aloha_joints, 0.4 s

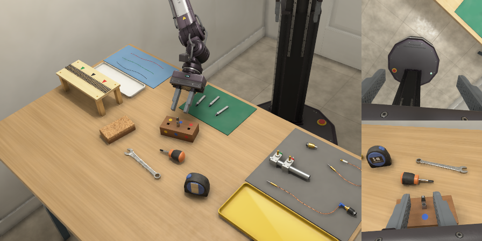R joints 12 75 -51 104 13 -35 82, 560 -421 900, 84 -20 -50, -24 -97 0, 34. L joints 138 2 -108 118 -51 35 -149, 302 -60 1090, 0 0 -100, 0 -100 0, 110. Torso joints 778. Camera 1491 -194 1755, -70 -17 -69, -16 98 -8
[2.415, 0.029, -1.890, 2.066, -0.888, 0.604, -2.599, 1.00, 0.214, 1.302, -0.893, 1.811, 0.233, -0.618, 1.423, 0.31, 0.778]

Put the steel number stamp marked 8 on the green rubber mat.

[2.415, 0.029, -1.890, 2.065, -0.888, 0.604, -2.599, 1.00, 0.214, 1.296, -0.893, 1.804, 0.234, -0.615, 1.420, 0.26, 0.778]
